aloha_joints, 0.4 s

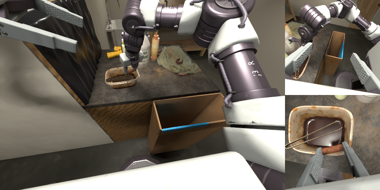R joints 114 10 -103 84 -71 8 -37, 613 -6 125, 33 13 -94, 39 -92 0, 50. L joints 102 55 -37 117 -70 41 -79, 393 105 406, 13 -88 -46, -99 -9 -11, 104. Torso joints 654. Camera 131 -10 480, 63 -9 -77, -14 -99 0
[1.787, 0.954, -0.646, 2.041, -1.214, 0.709, -1.378, 1.00, 1.993, 0.183, -1.795, 1.467, -1.239, 0.138, -0.650, 0.48, 0.654]

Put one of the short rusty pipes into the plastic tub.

[1.788, 0.955, -0.647, 2.036, -1.216, 0.712, -1.384, 1.00, 1.940, 0.166, -1.810, 1.451, -1.203, 0.095, -0.650, 0.39, 0.654]
